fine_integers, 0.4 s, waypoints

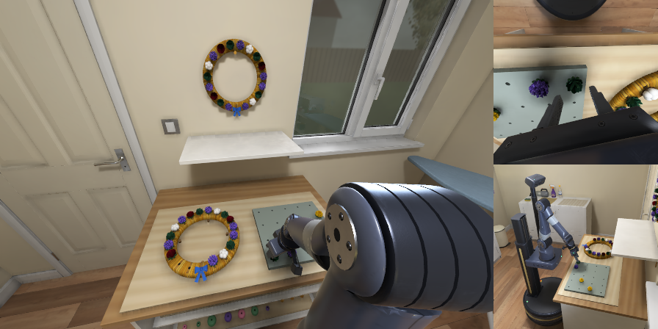R 383 -40 89, 32 10 -94, -28 96 0, 54. Base. Head -10 30. Camera 29 138 691, 85 -15 -50, -17 -98 0
38329,-3990,8898,-3932,27729,721,5358,0,0,0,-1750,5238

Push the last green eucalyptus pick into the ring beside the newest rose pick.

38792,-3898,7853,-3932,27730,722,5358,4,18,-1,-1751,5242
